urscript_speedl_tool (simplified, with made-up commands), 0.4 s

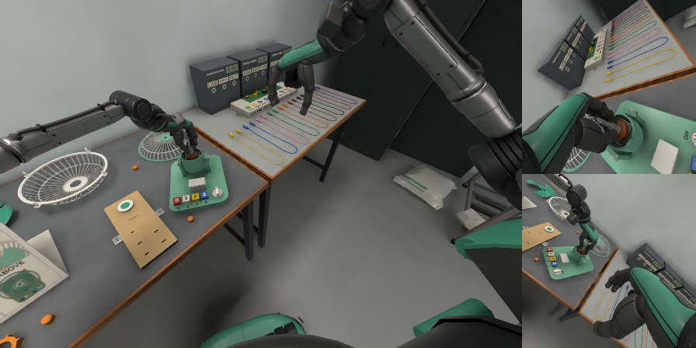R 71 203 422, 0 100 1, -80 0 60, 62, tips 15 8 125, 24 85 126, 7 86 126, -10 40 66, -21 39 59. L -227 394 486, 2 100 1, -31 1 -95, 3, tips 16 -38 124, 25 -61 126, 6 -51 124, -10 -43 56, -22 -42 51. Base. Camera 531, 2 72 69, 100 -3 0

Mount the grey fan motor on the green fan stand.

right: speedl(in_tool([0.000, 0.000, 0.000, 0.00, 0.00, 0.00]), a=5)
right: rq_move(90)
right: set_thumb([0.000, 0.000, 0.000])
right: set_index([0.000, 0.000, 0.000])
right: set_middle([0.000, 0.000, 0.000])
right: set_ring([0.000, 0.000, 0.000])
right: set_little([0.000, 0.000, 0.000])
left: speedl(in_tool([0.001, 0.001, 0.002, 0.00, 0.00, 0.00]), a=5)
left: rq_move(236)
left: set_thumb([-0.002, 0.046, 0.016])
left: set_index([0.009, -0.046, 0.015])
left: set_middle([-0.001, -0.007, 0.000])
left: set_ring([0.000, 0.000, 0.000])
left: set_little([0.000, 0.000, 0.000])
set_base([0.000, 0.000, 0.000])
